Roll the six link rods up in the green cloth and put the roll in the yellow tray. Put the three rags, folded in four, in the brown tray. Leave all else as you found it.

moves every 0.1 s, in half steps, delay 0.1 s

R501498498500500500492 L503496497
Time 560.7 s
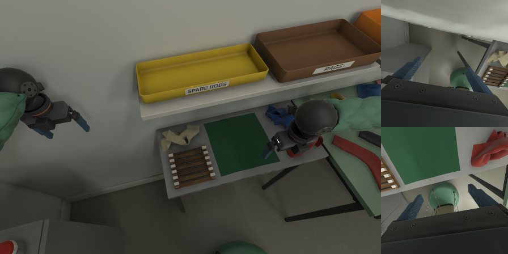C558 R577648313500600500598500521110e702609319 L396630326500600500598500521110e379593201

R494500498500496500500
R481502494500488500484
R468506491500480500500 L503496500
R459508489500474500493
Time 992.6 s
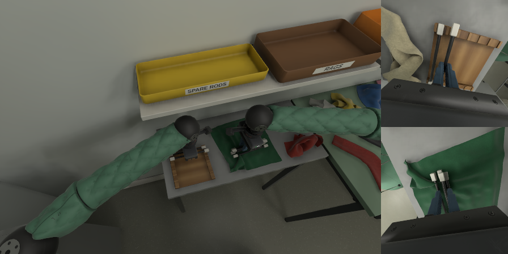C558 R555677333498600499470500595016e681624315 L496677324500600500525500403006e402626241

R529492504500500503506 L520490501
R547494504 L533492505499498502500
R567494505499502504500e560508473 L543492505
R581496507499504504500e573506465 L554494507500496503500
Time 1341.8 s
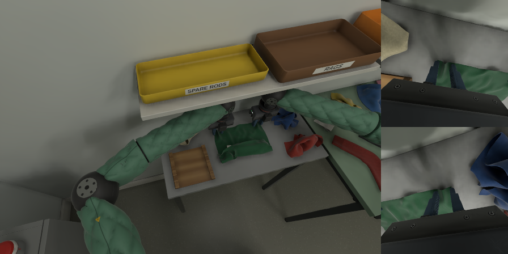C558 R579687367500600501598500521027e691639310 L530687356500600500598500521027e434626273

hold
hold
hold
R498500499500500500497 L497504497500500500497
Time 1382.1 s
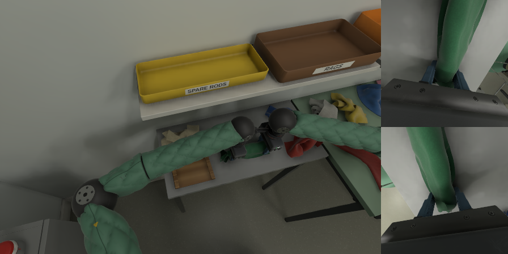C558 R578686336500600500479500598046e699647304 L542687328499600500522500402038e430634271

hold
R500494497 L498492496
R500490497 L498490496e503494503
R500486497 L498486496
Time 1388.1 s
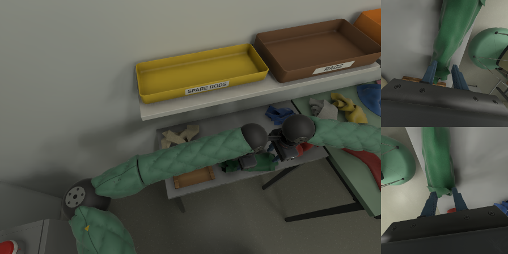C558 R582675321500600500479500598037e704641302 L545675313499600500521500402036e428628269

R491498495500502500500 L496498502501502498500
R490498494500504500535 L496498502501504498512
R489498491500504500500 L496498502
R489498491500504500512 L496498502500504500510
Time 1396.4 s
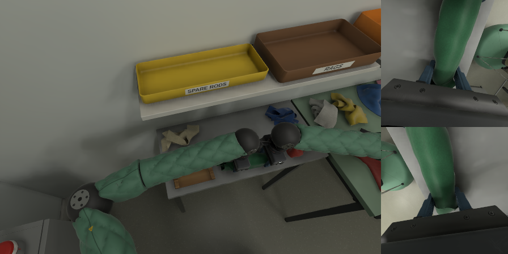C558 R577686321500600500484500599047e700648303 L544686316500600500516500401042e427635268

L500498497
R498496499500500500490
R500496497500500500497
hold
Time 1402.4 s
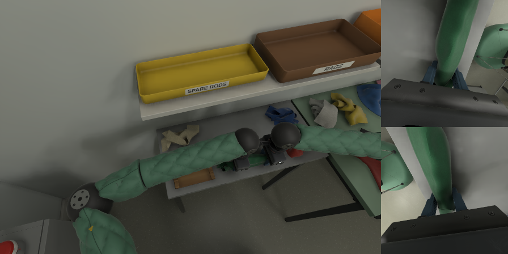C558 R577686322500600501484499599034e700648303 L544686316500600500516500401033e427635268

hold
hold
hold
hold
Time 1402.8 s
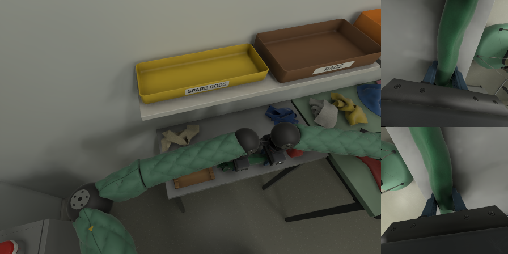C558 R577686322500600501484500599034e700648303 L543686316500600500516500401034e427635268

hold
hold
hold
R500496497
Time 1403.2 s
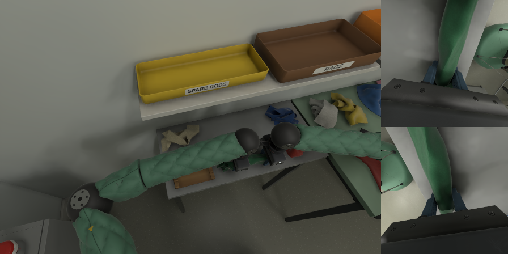C558 R577686322500600501484499599034e700648303 L544686316500600500516500401034e427635268

hold
hold
hold
hold
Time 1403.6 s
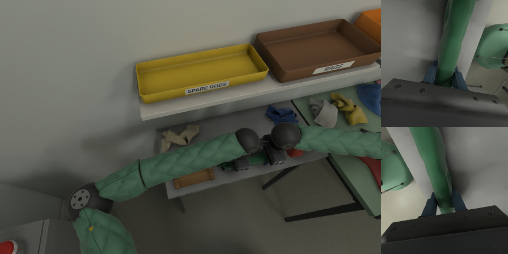C558 R577686322500600501484499599034e700648303 L544686316500600500516500401033e427635268

hold
hold
hold
hold
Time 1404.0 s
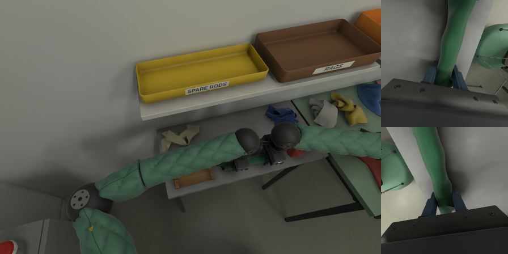C558 R577686322500600500484500599034e700648303 L544686316500600500516500401033e427635268

hold
hold
hold
hold
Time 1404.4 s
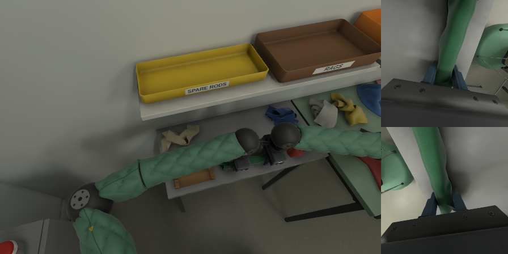C558 R577686322500600501484499599034e700648303 L544686316500600500516500401034e427635268

hold
hold
hold
hold
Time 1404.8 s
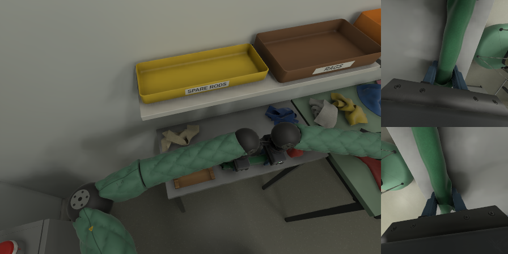C558 R577686322500600500484500599034e700648303 L544686316500600500516500401033e427635268

hold
R498496499 L498494499
R498494499 L498492499
R498490499 L500490497
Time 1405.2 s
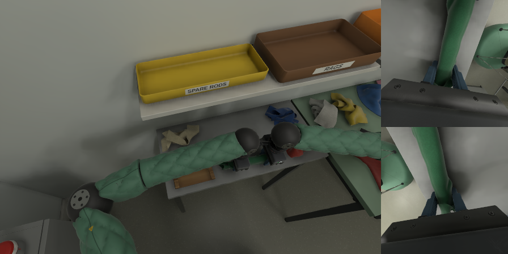C558 R577686322500600500484500599034e700648303 L544686316500600500516500401033e427635268

R500488497 L500488497
R500486497 L500486497
R498486499 L498486499
R498486499 L498486499
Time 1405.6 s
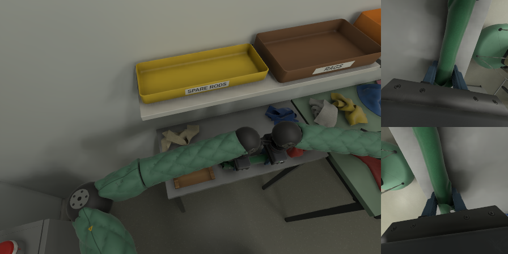C558 R577684322500600500484500599034e700647304 L544684316500600499516499401033e428634268

R498486499 L498488499e503492503
R498488499 L498488499e503492503
R497488497 L498488499
R498490496 L498490496
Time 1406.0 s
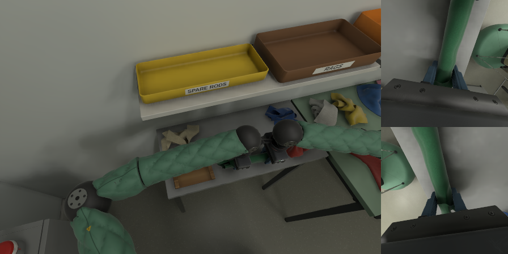C558 R577682322500600501484499599034e700646304 L544682316500600500516500401033e427632268

R500492497
L500496497
hold
hold
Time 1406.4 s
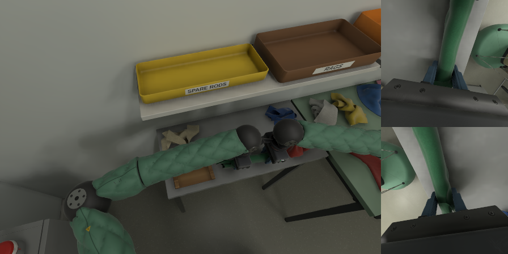C558 R577681322500600500484500599034e700646304 L544681316500600500516500401033e427632268

hold
hold
L498496499
hold
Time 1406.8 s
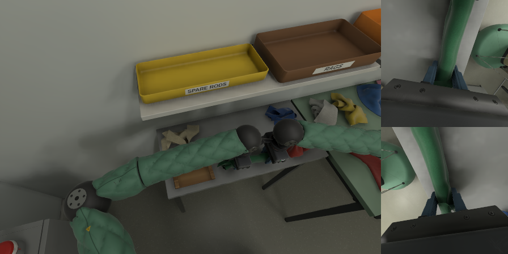C558 R577681322500600500484500599034e700646304 L544681316500600500516500401033e427632268

hold
hold
hold
hold
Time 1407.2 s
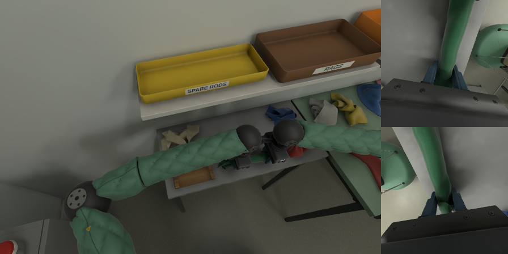C558 R577681322500600500484500599034e700646304 L544681316500600500516500401033e427632268

hold
hold
hold
hold
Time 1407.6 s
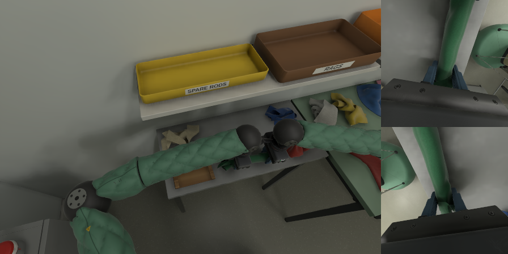C558 R577681322500600500484500599034e700646304 L544681316500600500516500401033e427631268

hold
hold
hold
hold
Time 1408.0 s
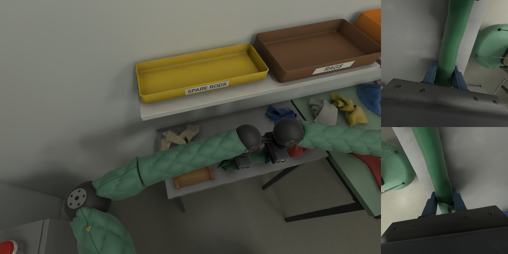C558 R577681322500600500484500599034e700646304 L544681316500600500516500401033e427631268

hold
hold
hold
hold
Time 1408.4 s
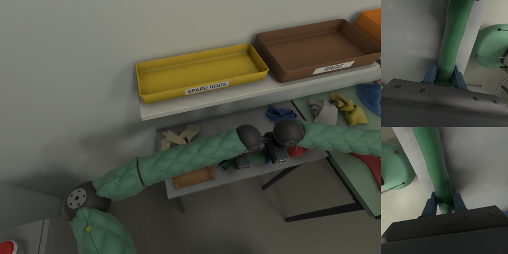C558 R577681322500600500484500599034e700646304 L544681316500600500516500401033e427631268

hold
hold
hold
hold
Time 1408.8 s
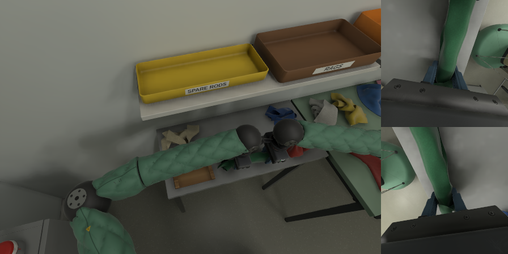C558 R577681322500600500484500599034e700646304 L544681316500600500516500401033e427632268

hold
hold
hold
R498490496 L500492494
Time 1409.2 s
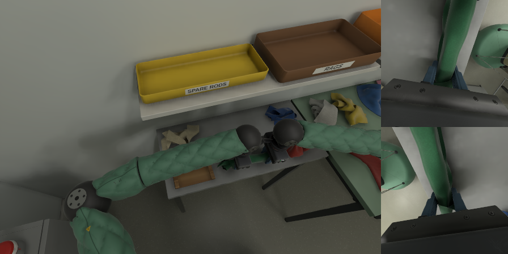C558 R577681322500600500484500599034e700646304 L544681316500600500516500401033e427632268

R500484494e497492503 L500486494
R500480494500500500500 L499480492
R501478493 L499476492
R499476492 L499476492500498500500
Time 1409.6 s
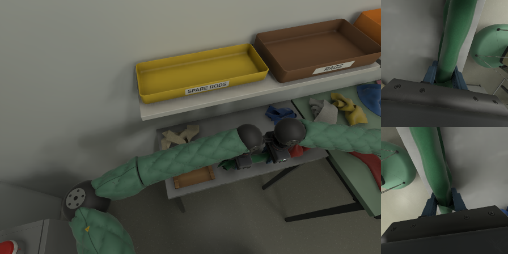C558 R577679321500600500483500599034e700644304 L544678315500600500516500401034e427630268

R499474492500498500500 L499474492
R499476492 L501476490
R500478494 L501478493
R500480494 L501482493500498500500
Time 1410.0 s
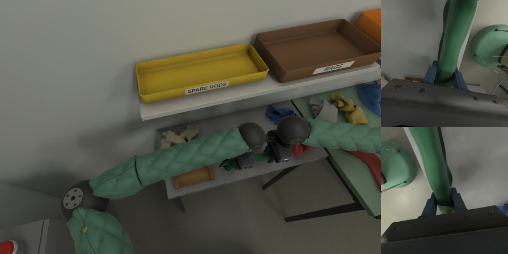C558 R578674320500600500482500598034e700642304 L544674314500600500517500401033e427628268

R500484494 L500486494
R498490496 L500490494
hold
hold
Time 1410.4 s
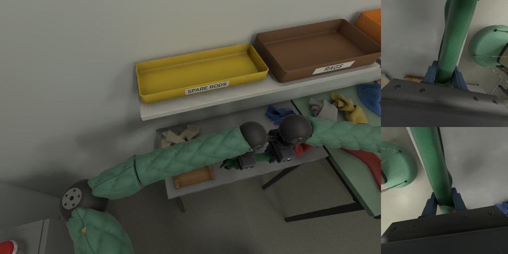C558 R578672319500600500482500598034e700641305 L544672313500600500518500402033e427627268

hold
hold
hold
hold
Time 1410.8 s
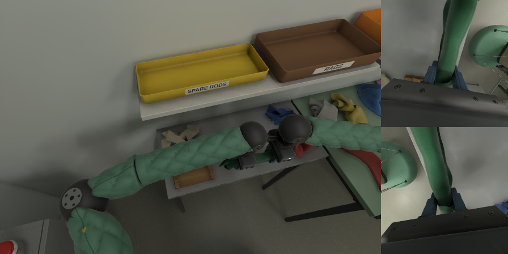C558 R578672319500600500482500598034e700641305 L544672313500600500518500402033e427627268

hold
hold
hold
hold
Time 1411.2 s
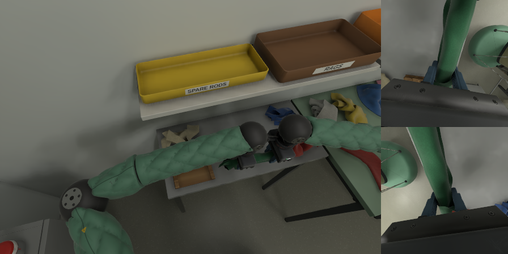C558 R578672319500600500482500598034e700641305 L544672313500600500518500402033e427627268

hold
hold
hold
hold
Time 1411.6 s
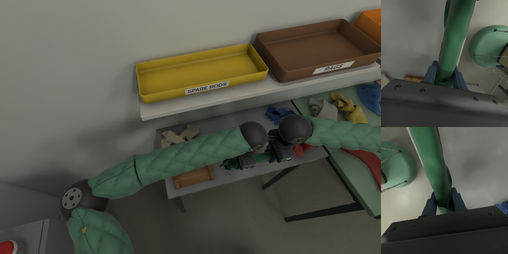C558 R578672319500600500482500598034e700641305 L544672313500600500518500402033e427627268

hold
hold
hold
hold
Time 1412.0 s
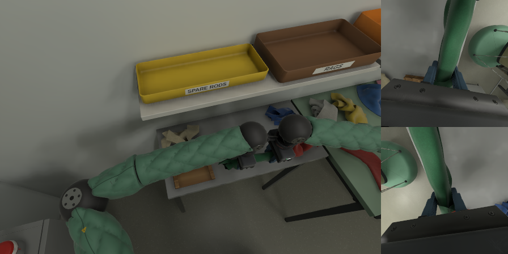C558 R578672319500600500482500598034e700641305 L544672313500600500518500402033e427627268

hold
hold
hold
hold
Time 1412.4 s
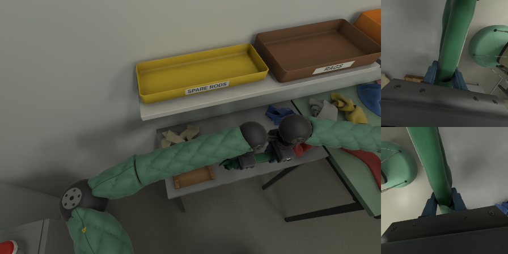C558 R578672319500600500482500598034e700641305 L544672313500600499518500402033e427627268

hold
hold
hold
hold
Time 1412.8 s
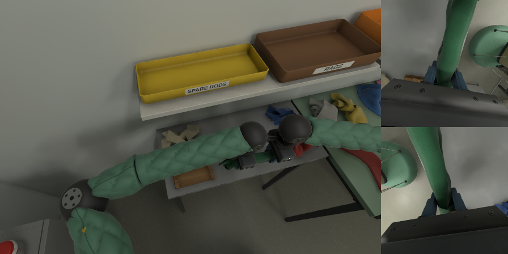C558 R578672319500600500482500598034e700641305 L544672313500600500518500402033e427627268

hold
hold
hold
hold
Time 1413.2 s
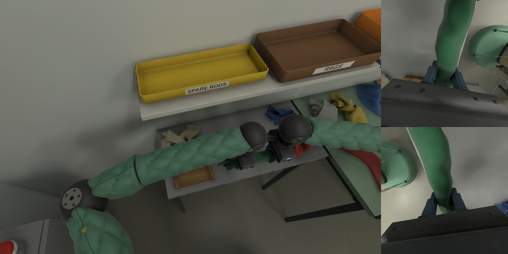C558 R578672319500600500482500598034e700641305 L544672313500600500518500402033e427627268

hold
hold
hold
hold
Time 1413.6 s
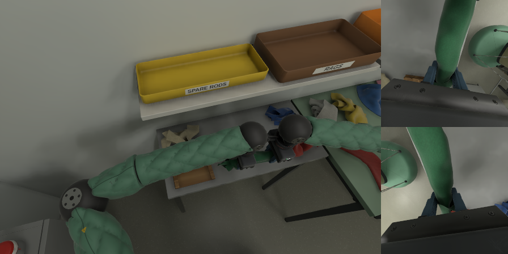C558 R578672319500600500482500598034e700641305 L544672313500600500518500402033e427627268

hold
hold
hold
hold
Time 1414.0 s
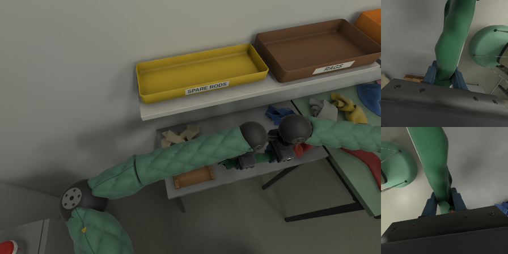C558 R578672319500600500482500598034e700641305 L544672313500600500518500402034e427627268

hold
R500492497 L498494499
R500486497e496492502 L498488499e502496501
R500480497500500500496e496484502 L500478497e502486501
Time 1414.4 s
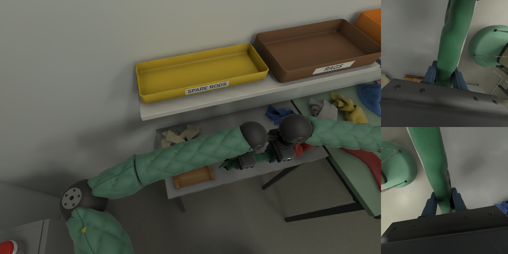C558 R578672319500600500482500598034e700641305 L544671313500600500518500402033e427627268

R498472496500500500509e496478502 L500472497e502480501
R498466496e493472502 L500466497e501476498
R497458497500500500497e496466502 L498460499e501470498
R498452499e496462502 L500454497e502462501
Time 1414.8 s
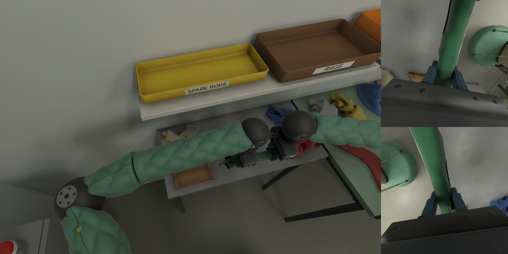C558 R578665319500600500482500598035e700633305 L544664313500600500518500402033e427620268

R500448497e495460503 L500448497e503462500
R500448497e495462503 L500448497e503464503
R498452499500502500509e492464503 L498452499e502468501
R497454497e492466503 L498456496e502466501
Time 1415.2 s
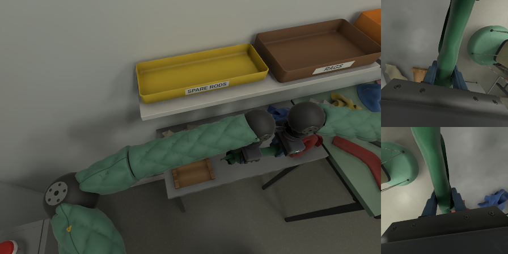C558 R578656319500600500482500598033e700626305 L544656313500600500518500402033e427613268

R498456496e493466502 L498456496e502464501
R498456496e496462502 L500454497e502462501
R500454497e496462502 L500454497e502464501
R498454499e495464503 L500456497e502466501
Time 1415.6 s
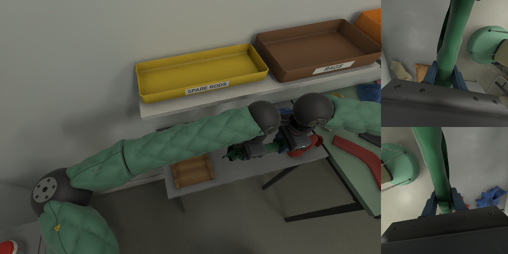C558 R578647319500600500482500598034e700618305 L544647313500600500518500402033e427604268

R498462499500500500509e496472502 L500462497e502474501
R497464497e493468502 L498462499501500498497e501474498
R498454496e496462502 L498454499501500498496e502462501
R498450496501500498497e495458503 L497450497e502460501
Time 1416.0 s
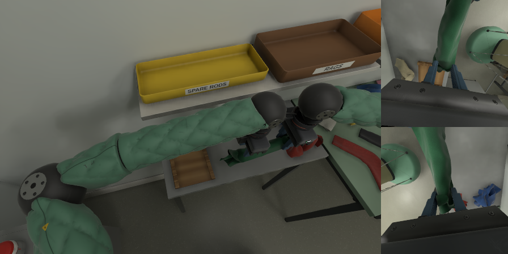C558 R578638319500600500482500598033e700607305 L544638313501600500518500402028e427594268

R500454497501500498496e496462502 L498454496500500500497e503464503
R498514499500500500500e498510499 L500514497e502514501
R498530499499500502497e497536500 L498532499500500500497e503536503
Re495538503 Le502538501
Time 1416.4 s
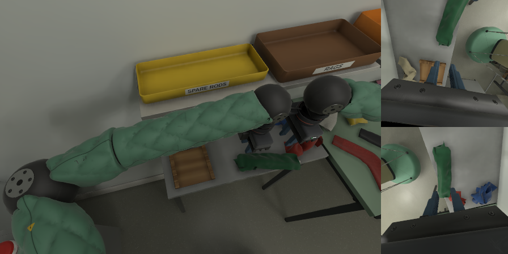C558 R578639319500600500482500598026e700607304 L544638313500600500518500402022e427593268

R497488500500500500497 L499488502501500498497
hold
R498496493501500498497 L500496494500500500497
L498498496
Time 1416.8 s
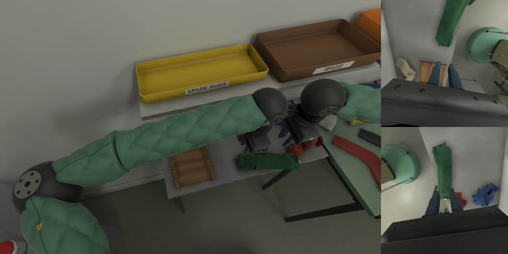C558 R578637319500600500482500598020e700607305 L544637313501600500518500402016e427593268

R498498499500500500497 L498498499500500500497
hold
R498498499500500500497 L498498499500500500497
hold
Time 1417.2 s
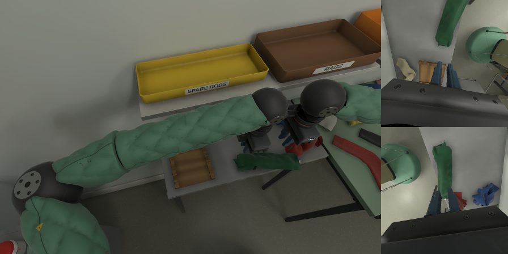C558 R578638319500600500482500598014e700607305 L544637313501600500518500402010e427593268

R498496496500500500497 L498496496500500500497
hold
R500496497500500500497 L500496497500500500497
hold
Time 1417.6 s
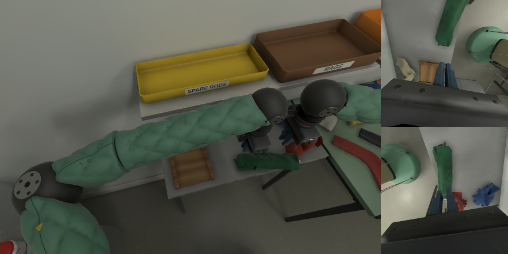C558 R578638319500600500482500598007e700607305 L544637313501600500518500402000e427593268

R498498499500500500497
hold
R497500497 L498502499
R498508496e496518502 L497510497e502518501
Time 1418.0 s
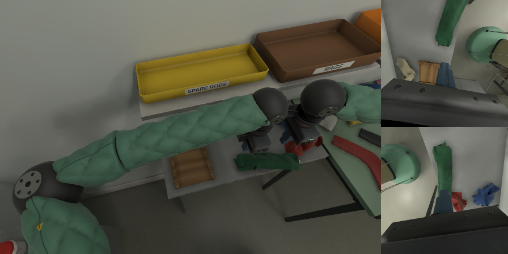C558 R578638319500600499482500598000e700607305 L544638313501600500518500402000e427594268

R498524496e496532502 L498524496e502532501
R498540499e496544502 L500540497e502546501
R498544499e496548502 L498546499e502550501
R498544499e496548502 L498544499e502550501
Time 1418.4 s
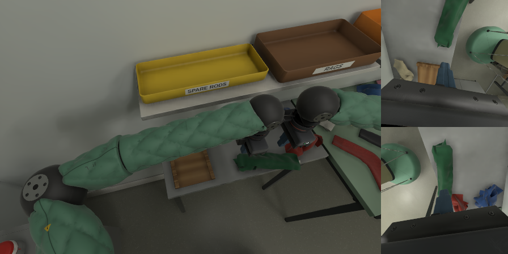C558 R578644319500600499482501598000e700612305 L544644313501600500518499402000e427598268

R500538497e496546502 L500538497e502548501
R500540497e496548502 L500540497e502550501
R498540496e496550502 L498540496e502552501
R497538497e495546503 L497536497e502548501
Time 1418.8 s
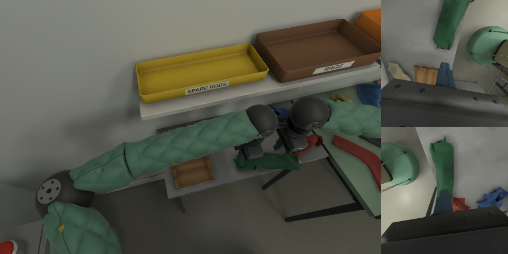C558 R578654319500600499482500598000e700621305 L544654313501600500518500402000e427607268

R498536499e495546503 L498536499e502548501
R498542499e496552502 L498544499e502552501
R498542499e496550502 L500544497e502552501
R498538499e496546502 L500538497e502548501
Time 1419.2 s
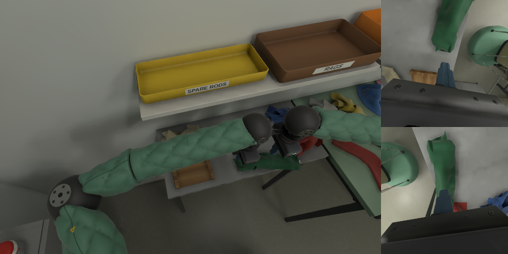C558 R578664319500600499482501598000e700633305 L544664313501600500518499402000e427619268

R500534497e496544502 L500536497e502546501
R498528496e495542503 L498528499e502542501
R497516497e493530505 L498516499e503532503
hold
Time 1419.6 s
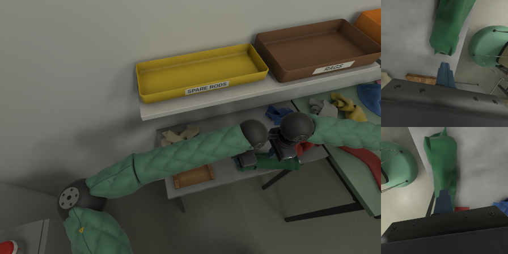C558 R578671319500600499482501598000e700640305 L544670313501600500518499402000e427626268

hold
R500496497
hold
hold
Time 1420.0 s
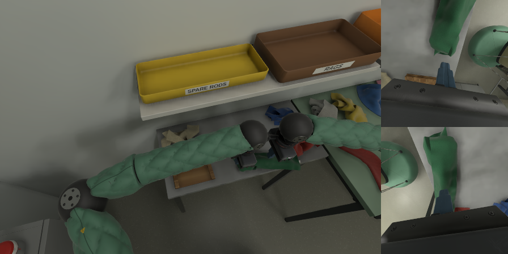C558 R578670319500600500482500598000e700640305 L544670313501600500518500402000e427626268

R510498498499502504500 L498498499501500498507
R520496499498502509500 L498498499502500494508
R530496499498502511500 L498496499502502494500
R533496499497504513500 L496498499502502494504
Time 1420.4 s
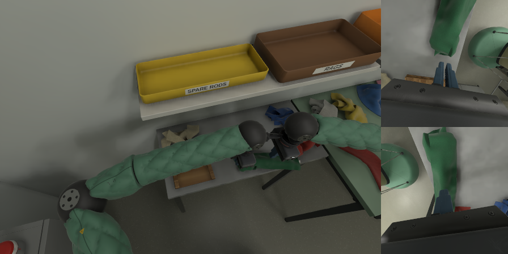C558 R581670319495600498484501599000e706641301 L544670313503600501517500402006e426627267

R538494499497504516500 L494498500502502491500
R543494500496504517500 L494500500502502491503
R545494500494506519500 L496498502502502491500
R547496501494506519500 L497498503504502490504
